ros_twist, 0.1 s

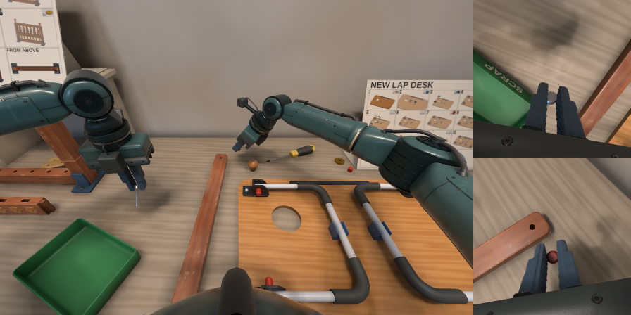R 630 -3 77, 29 50 -82, 89 -45 4, 13. L 398 227 141, 0 -1 -100, 12 -99 1, 12. Base. Head 0 40. Camera 114 0 459, 77 0 -64, 0 -100 0

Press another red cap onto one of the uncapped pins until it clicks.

right_twist: {linear: {x: -0.016, y: 0.005, z: 0.028}, angular: {x: -0.24, y: -0.44, z: 0.52}}
right_gripper: {position: 0.000}
left_twist: {linear: {x: 0.000, y: 0.000, z: 0.000}, angular: {x: 0.00, y: 0.00, z: 0.00}}
left_gripper: {position: 0.000}
cmd_vel: {linear: {x: 0.000, y: 0.000}, angular: {z: 0.00}}
head: {pan: 0.00, tilt: 0.00}
